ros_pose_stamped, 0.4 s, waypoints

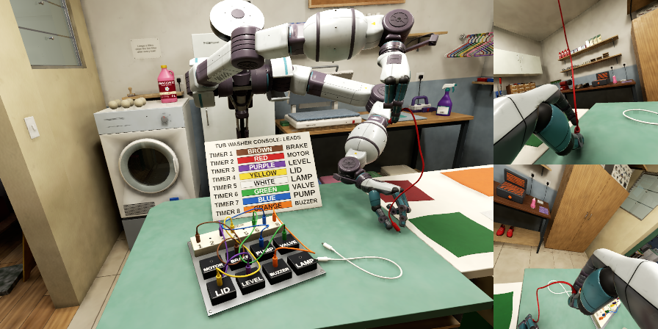R 750 355 377, 2 3 -100, 81 -59 0, 0, tips 22 44 154, 24 70 155, 8 56 78. L 758 397 31, 66 -1 -75, -61 -58 -54, 9, tips 22 -37 153, 23 -79 155, 9 -54 93. Base. Camera 1442 -127 536, -93 8 -35, 11 99 -7
right_pose: {position: {x: 0.7496, y: 0.3550, z: 0.3771}, orientation: {x: -0.891, y: -0.455, z: -0.016, w: 0.009}}
right_gripper: {position: 0.0000}
right_thumb: {thumb_x: 0.0223, thumb_y: 0.0437, thumb_z: 0.1537}
right_index: {index_x: 0.0243, index_y: 0.0703, index_z: 0.1548}
right_middle: {middle_x: 0.0085, middle_y: 0.0563, middle_z: 0.0785}
left_pose: {position: {x: 0.7581, y: 0.3971, z: 0.0305}, orientation: {x: -0.830, y: 0.430, z: -0.317, w: 0.158}}
left_gripper: {position: 0.0089}
left_thumb: {thumb_x: 0.0215, thumb_y: -0.0373, thumb_z: 0.1531}
left_index: {index_x: 0.0232, index_y: -0.0792, index_z: 0.1552}
left_middle: {middle_x: 0.0089, middle_y: -0.0539, middle_z: 0.0927}
base: {forward: 0.0000, left: 0.0000, turn_left: 0.000}

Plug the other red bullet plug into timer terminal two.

right_pose: {position: {x: 0.7496, y: 0.3550, z: 0.3773}, orientation: {x: -0.891, y: -0.455, z: -0.016, w: 0.009}}
right_thumb: {thumb_x: 0.0268, thumb_y: 0.0649, thumb_z: 0.1466}
right_index: {index_x: 0.0283, index_y: 0.0492, index_z: 0.1468}
right_middle: {middle_x: 0.0084, middle_y: 0.0563, middle_z: 0.0784}
left_pose: {position: {x: 0.7580, y: 0.3971, z: 0.0303}, orientation: {x: -0.830, y: 0.430, z: -0.317, w: 0.158}}
left_gripper: {position: 0.0016}
left_thumb: {thumb_x: 0.0215, thumb_y: -0.0413, thumb_z: 0.1531}
left_index: {index_x: 0.0242, index_y: -0.0732, index_z: 0.1552}
left_middle: {middle_x: 0.0089, middle_y: -0.0540, middle_z: 0.0928}
base: {forward: 0.0000, left: -0.0001, turn_left: 0.000}
